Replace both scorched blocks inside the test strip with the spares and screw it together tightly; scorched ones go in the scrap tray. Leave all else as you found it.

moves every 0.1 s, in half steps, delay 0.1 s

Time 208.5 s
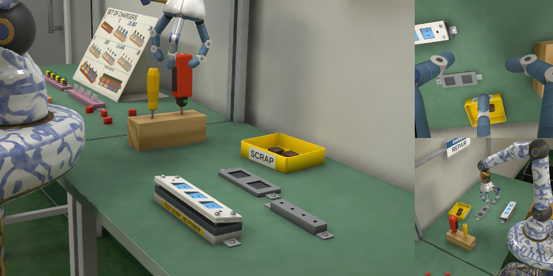C516 R484553571483598491513511598066t500451646i532518639m468518639e432454543

R499504387486532503500t500512491i490495496m510495496
R499510387485532505500t500512488i491495498m509495498
R500534397486528503500t500512490i495497499m506497499
R499560413489524503500t500509495i495497500m505497500
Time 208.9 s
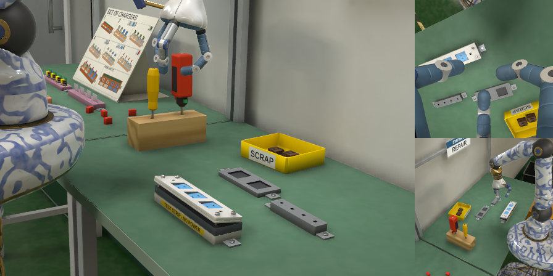C516 R484555547478597487536520591039t500466636i521512633m479512633e430453539

R498586442492516502500t500507498i496497500m505497500
R499602471495508501500t500505500e569526491
R499612490t500505500e578534491
R499610497t500506500
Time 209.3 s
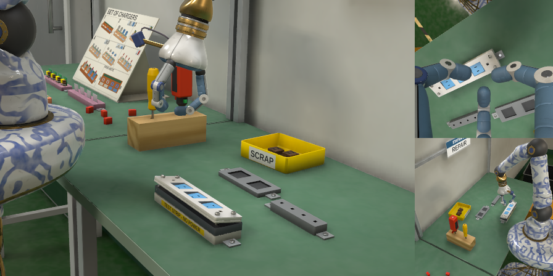C516 R483574536474596485545525586026t500475633i516509633m484509633e440456536

R500602500t500506500
R501588503t500501499i498499499m501499499
R500568500t500502498i495498498m504498497
R500548500t500502500i500501500m499500500
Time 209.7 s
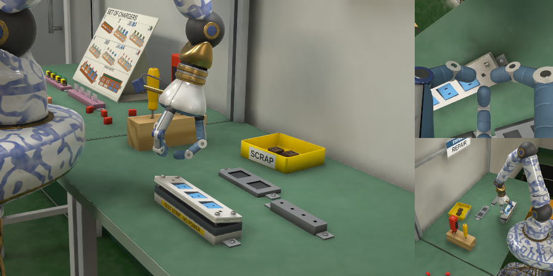C516 R483595536474595485544526586021t500480632i515508632m485509632e456465536

R500524500i501501501m499501501
R500508500t500501501
hold
hold
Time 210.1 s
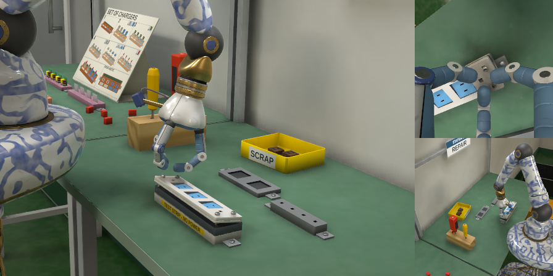C516 R483600536475596485544525586019t500482633i515509632m485509633e461469537

R495504501
R490510501
R490512501
R496512500
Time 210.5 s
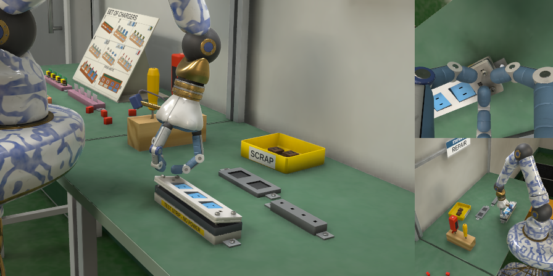C516 R482601536475596485544525586020t500482633i515509633m485509633e461469537

R496512500
R498510499
R498504499
hold
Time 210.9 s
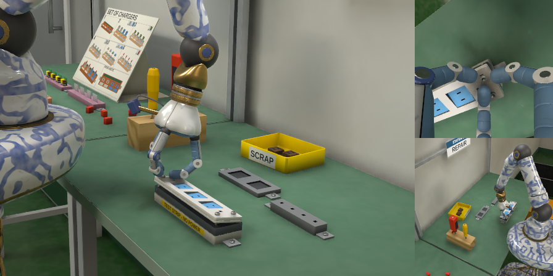C516 R481604536475596485544525586020t500482633i515509633m485509633e463470538

hold
R500500500
Rt500503500i498498500m502498500
Rt500505500i496497500m504497500
Rt500505500i496497500m504497500
Rt500505500i495498500m505498500
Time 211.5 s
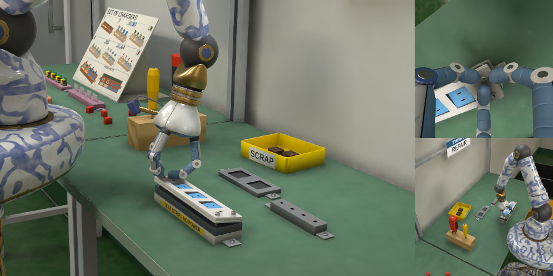C516 R481604536475596485544525586014t500486633i513507633m487507633e463470538

Rt500504500i495498500m505498500
Rt500504500i495498500m505498500
Rt500505500i496497500m505497500
Rt500505500i496497500m500499499
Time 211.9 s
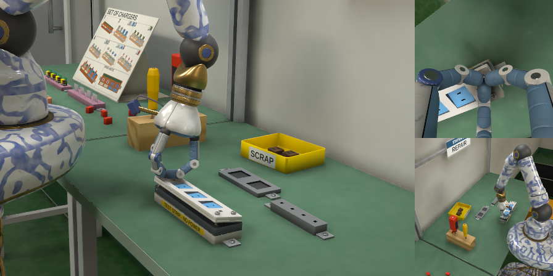C516 R481604536475596485544525586003t500491633i508505633m491505634e463470538

Rt500501499i498498498m502498498
R502500501t500503497i494496495m506496495
R503498502t500506495i491494492m510494493
R503494502i491495493
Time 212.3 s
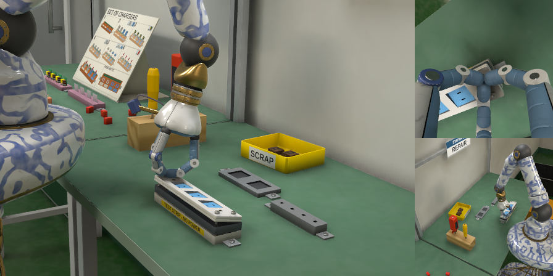C516 R482603536475596485544525586003t500491633i508505634m491505634e463470538

R503490502t500506496i492496494m508496494
R505490503t500506495i491495493m509495493
R505490503t500507496i492495494m509495493
Rt500507496i492495494
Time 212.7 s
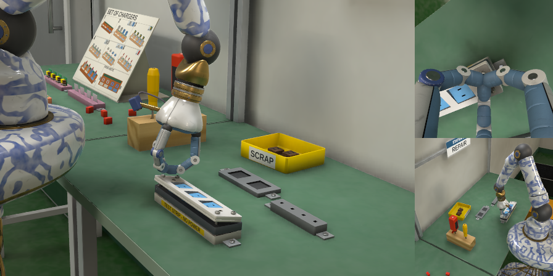C516 R482602536475596485544525586000t500492632i506503632m494504632e462469538

hold
Rm509494493
Ri491495494
hold
Rt500505496i493496495m507495494
Rt500502499i498499499m503498498
